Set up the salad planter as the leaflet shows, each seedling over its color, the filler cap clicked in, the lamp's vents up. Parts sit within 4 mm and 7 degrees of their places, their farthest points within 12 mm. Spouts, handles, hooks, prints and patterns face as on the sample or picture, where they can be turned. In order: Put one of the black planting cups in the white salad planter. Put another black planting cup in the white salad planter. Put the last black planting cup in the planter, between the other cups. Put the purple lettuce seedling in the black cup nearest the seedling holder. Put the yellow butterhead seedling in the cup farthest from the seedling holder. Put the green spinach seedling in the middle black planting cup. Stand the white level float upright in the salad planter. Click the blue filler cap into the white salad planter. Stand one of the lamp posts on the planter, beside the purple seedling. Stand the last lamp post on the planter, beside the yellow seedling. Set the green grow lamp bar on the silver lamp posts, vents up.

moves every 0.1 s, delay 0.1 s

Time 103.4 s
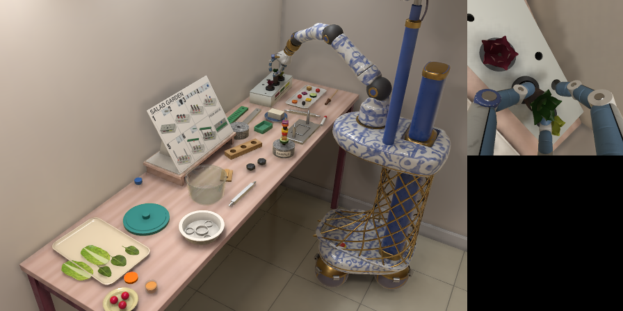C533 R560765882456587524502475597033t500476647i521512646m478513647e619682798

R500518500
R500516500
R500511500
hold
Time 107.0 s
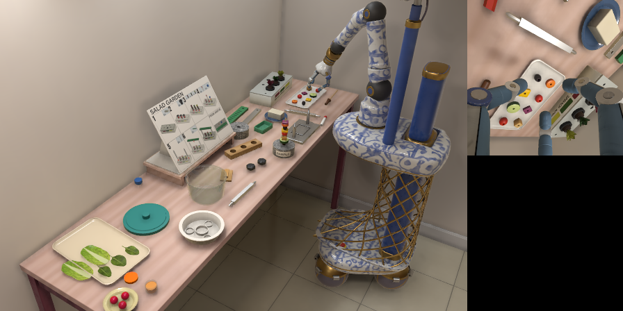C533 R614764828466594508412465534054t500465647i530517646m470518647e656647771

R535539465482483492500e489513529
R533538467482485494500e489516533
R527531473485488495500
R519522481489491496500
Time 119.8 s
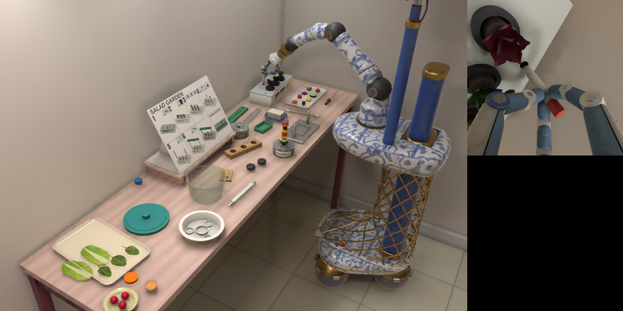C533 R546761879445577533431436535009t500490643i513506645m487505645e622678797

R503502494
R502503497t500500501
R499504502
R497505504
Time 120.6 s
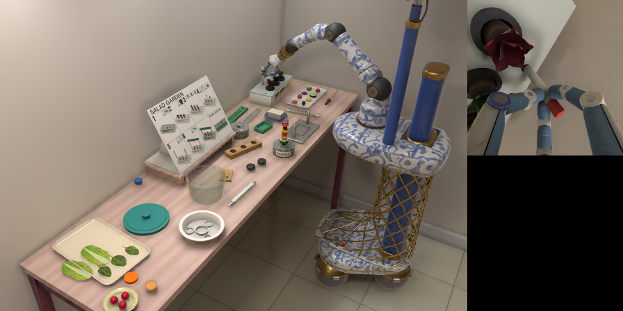C533 R546763879445576533432436535009t500490644i513506645m488506645e622679798

Rt500502499i491496496m509496495
hold
hold
R500497500t500501500m509497496
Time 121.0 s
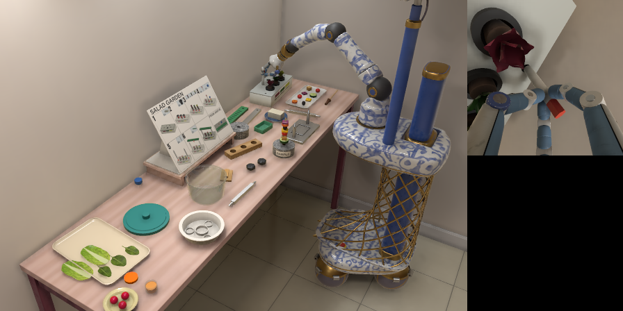C533 R546763878445576533432436535009t500491643i513506645m487505645e622678798

R500492500
R500492500
Ri490498496
R500499500
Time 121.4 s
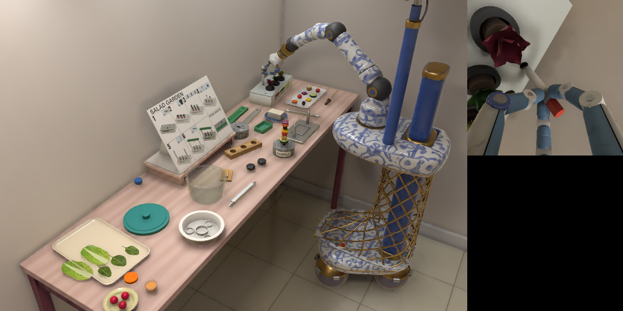C533 R546761878445577533432436535009t500490644i513505645m487505645e622678797

Rt500502499
Rm510498496
R502500498499499499500
R503501496497499498500
R501503498
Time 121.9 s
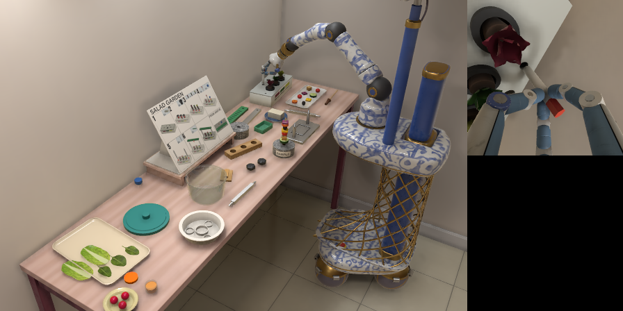C533 R547761878445577532431437535009t500490644i513505645m487505645e622677797

R499504502
R498505504
R498504504m510499496
R499504501
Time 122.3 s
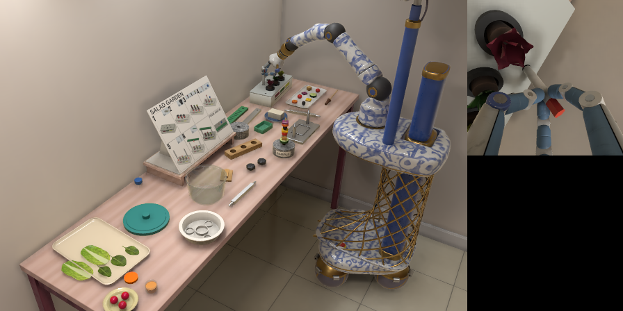C533 R546763879446578530430438536009t500490644i513505645m487505645e621680798

R500503500
hold
Ri490498496
hold
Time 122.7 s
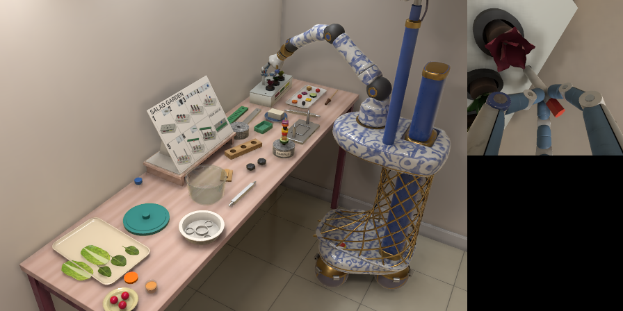C533 R546764879446578530430438536009t500490644i513505645m487505645e621680799

hold
R500506499
R500513499
R501518500i490499495
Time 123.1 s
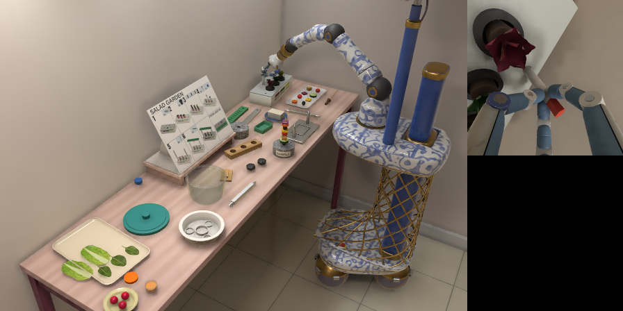C533 R546765878446578530430438536009t500490644i513505645m487505645e621681799

R501519501
R500518500499500498500e492511501
R500515500498500495500
R499510500495500490500
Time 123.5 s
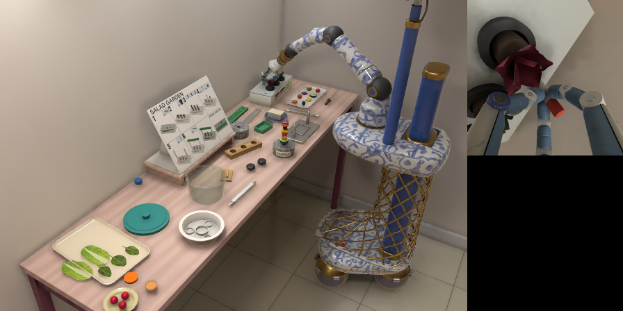C533 R546773879447580530429440536009t500491643i513506645m487505645e618685800

R499504502492500487500
R498502501492500486500
R499501501494500488500i491497496m509497496
hold
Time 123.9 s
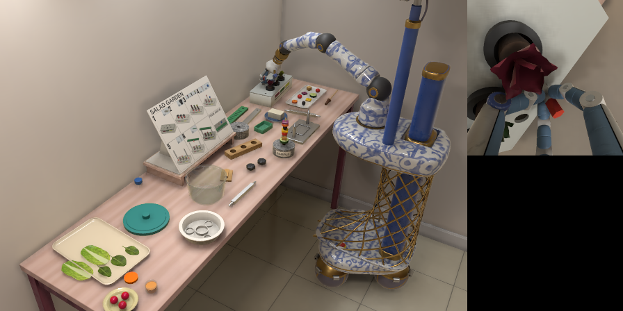C533 R546775879462590521420457541008t500491643i513506645m487505645e611696800

R500500500499500498500m509497495
R501500500
hold
Rm509498496
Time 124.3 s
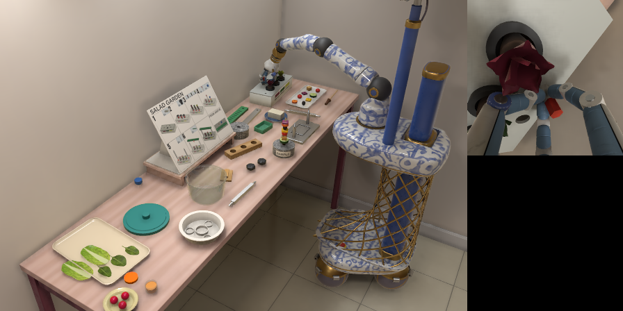C533 R546776879465592519418460542008t500492643i513505645m487504645e610697800

hold
Ri495499498m505499498
Ri499500500m501500500
Rt500499500i501501500m499500500
Rt500498500i501501500m499501500
Rt500497500i502501499m498501499
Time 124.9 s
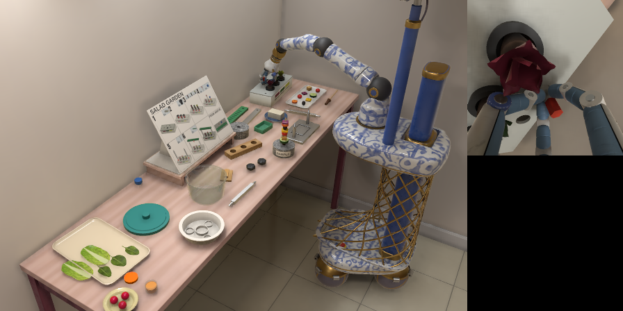C533 R546776879465592519418460542010t500491643i515506646m486504646e610697800

Rt500496501i502501500m498502500
Rt500496501i504502500m497502500
Rt500495501i503502500m497503500
Rt500494502i502503501m498503501
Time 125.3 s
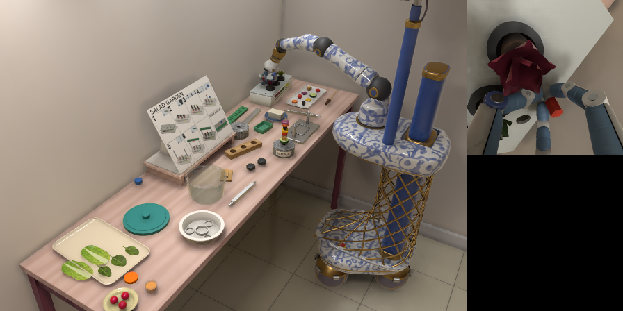C533 R546776879465592519418460542017t500487644i517507645m484506645e610697800

Rt500494502i501503501m498504501
Rt500495502
Rt500496501
hold
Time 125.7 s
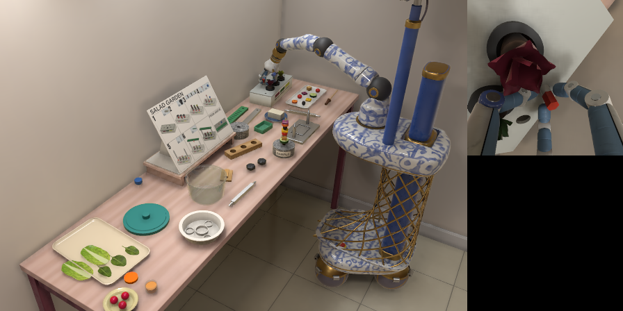C533 R546776879465592519418460542026t500479646i519510646m481510646e610697800

Rm499501501
hold
R500499499t500504500i496499500m504499500
R501497499m505498500
R502497499
R501498499t500504500i497498500m504497500
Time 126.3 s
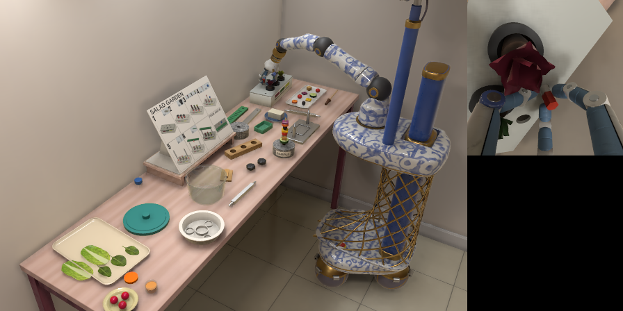C533 R547775878465592519418460542020t500482646i516509646m484509647e611696800

Rt500502500i499499500m501499499
Rt500502499i496497498m505497497
Rt500504498i492496496m508495496
R500499500500502500500t500506496i490494494m511494494
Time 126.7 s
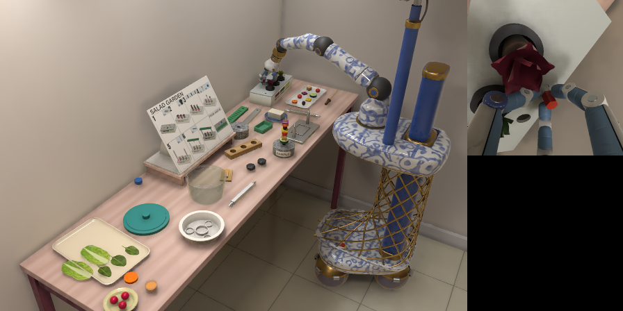C533 R546775878465592519418460542016t500485645i515508646m486508646e611696800

Rt500505498
Ri491495495
R501499499500501500500
hold
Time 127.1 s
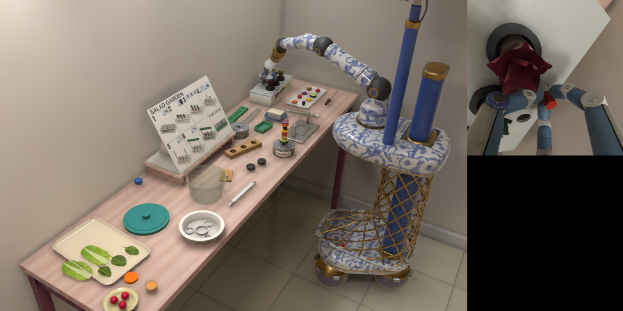C533 R546775878466592520419460544011t500490643i514507645m487506645e610696800

hold
Ri495498498m505498498
Ri499500500m501500500
Rt500499500i501500500m499500500
Rt500498500i501501500m499501500
Rt500497500i502501499m498501499
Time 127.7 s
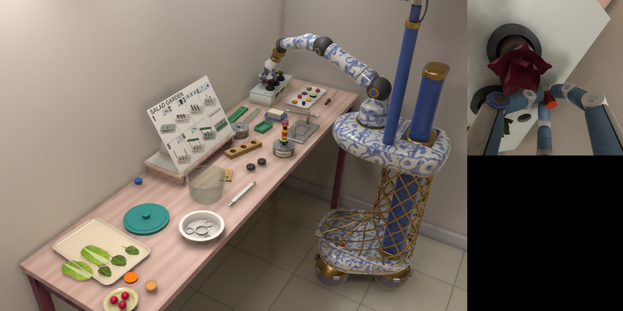C533 R546775878466592520419460544014t500490643i516508646m485507646e610696799

Rt500496500i502501499m498501499
hold
R500500500t500495502i501501501m498502501
Rt500494502i501501501m498502501
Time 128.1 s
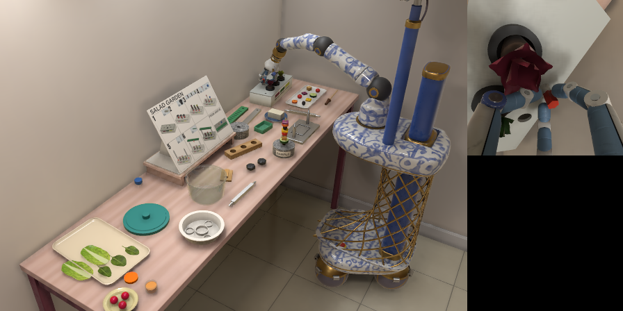C533 R547775878466592520419460544019t500485643i517509645m483508645e610696799

Rt500494502i501501501m498502501
Ri501501501
Rt500498501
Rm499501500
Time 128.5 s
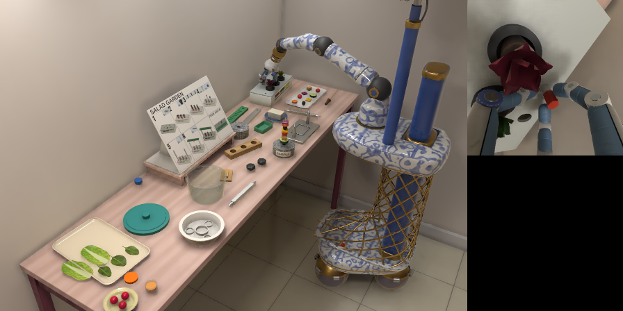C533 R547775878466592520419460544026t500479646i519510647m481510646e610696799

Rt500503501i495498500m504498500
R500500500
R500500501t500504500
Rt500505500i496498500m504498500
Rt500502499i497498498m502499499
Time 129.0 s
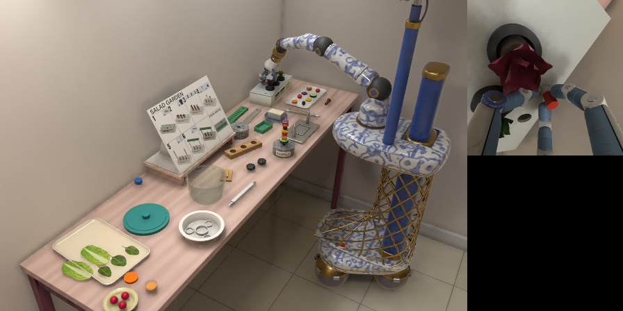C533 R546775878466592520419460544018t500483647i515509647m485508646e610696800

Rt500504498i493496496m506497497
R500500500500501500500t500506497i489494494m510495495
R500500500500502500500t500506497m510496495
R500500499500503500500
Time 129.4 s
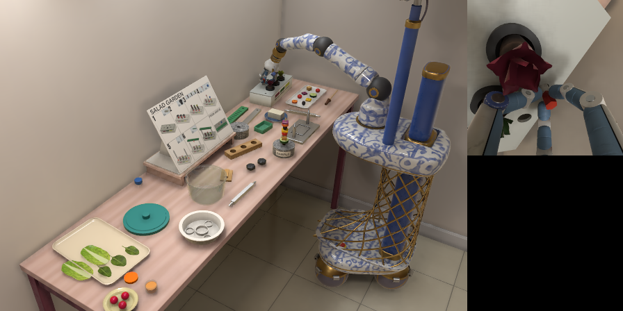C533 R546775878466592521420460545010t500489644i513506646m486506645e610696799

hold
Rt500501499
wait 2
Ri495498498m504499498
Rt500500501i499500500m501500500
Rt500499500i501500500m499500500
Rt500498500i501501500m499501500
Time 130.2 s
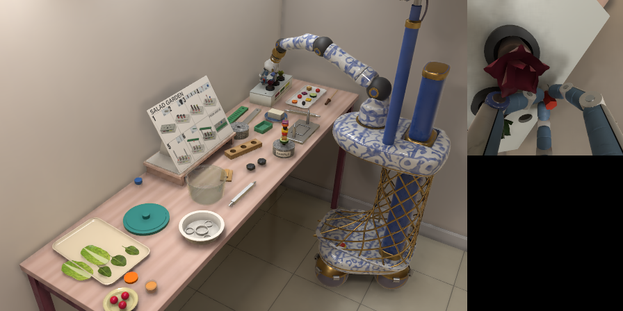C533 R546775878466592521421460547012t500490644i514506646m486506646e610696799

Rt500497500i502501500m498501500
Rt500496501i502501500m498502500
Ri503502500m497502500
Rt500495501i503502500m498502500
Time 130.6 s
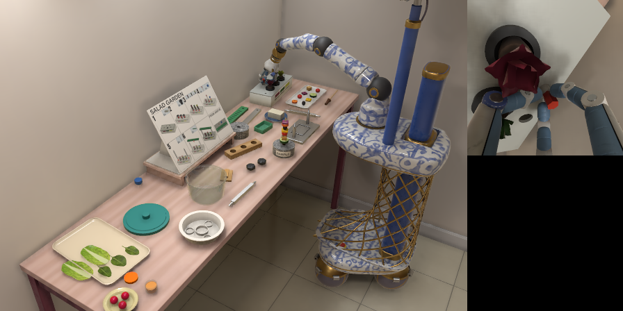C533 R546775878466592521421460547017t500486644i516508646m483508646e610696799

Rt500495502i502503500m498502501
Rt500494502m499502501
Rm499502501
Rt500497501i501501500
hold
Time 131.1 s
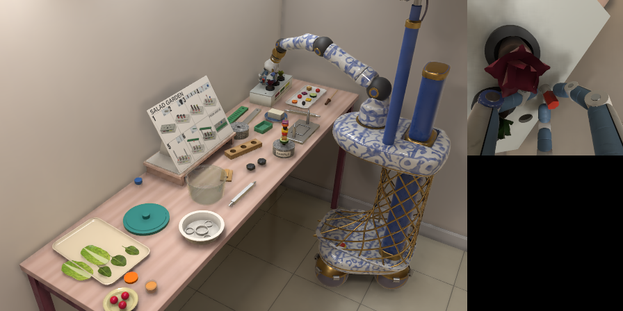C533 R546775878466592521421460547026t500479646i519510646m482510647e610696799

hold
R503489499t500494500i505503500m495503500
R506476496501498500500t500489500i510506500m490506500
R513462489506492499500t500487500i511507500m488507500
R519455481510486498500
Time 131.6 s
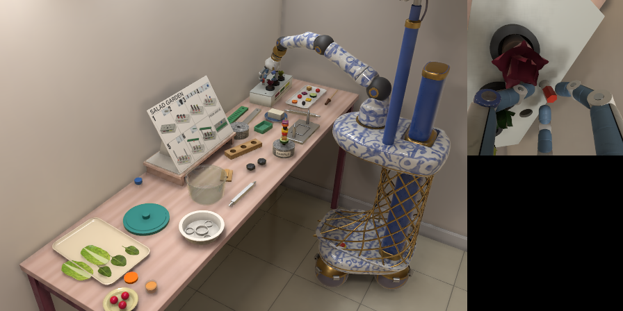C533 R548769877466591522420460544040t500471646i525514646m476514647e612687795

R523453471513482497500t500495500
R523458461515479496500
R521472450515478495500
R517486442513477493500
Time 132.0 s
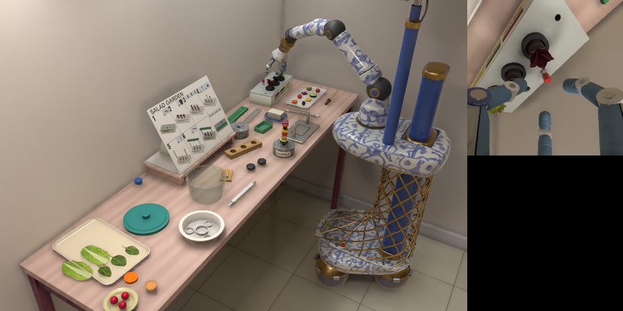C533 R557751864462587531411457513055t500464647i530518646m469518647e623663780

R515495438510478490500
R514498437508479488500
R515499437506480487500
R516500438504480485500
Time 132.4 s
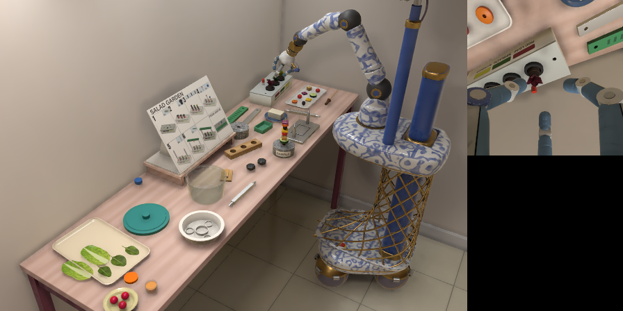C533 R563748839464588532407469479055t500464647i531518646m469518647e633652764

R518500439502481483500e514487468
R518500443501483483500
R515500455500487486500
R511500469499491489500
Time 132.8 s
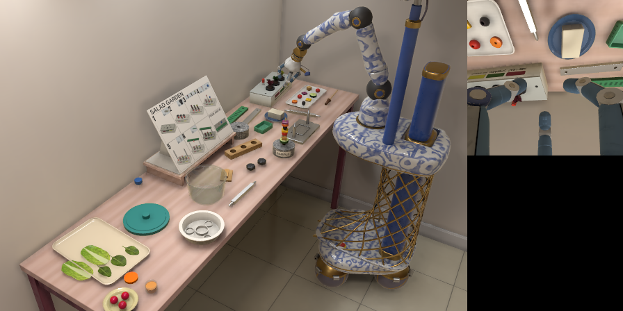C533 R571749815476593528411490455055t500464647i531518646m469518647e640647753

R506500484499495493500
R502500494
hold
hold
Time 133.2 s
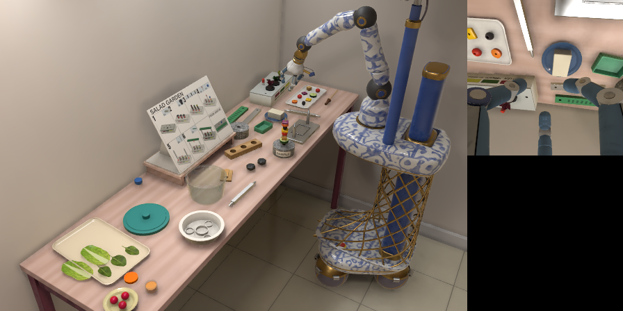C533 R573749809481595526414497450055t500464647i531518646m469518647e641647752

hold
B500502500
B501505500
B501509500
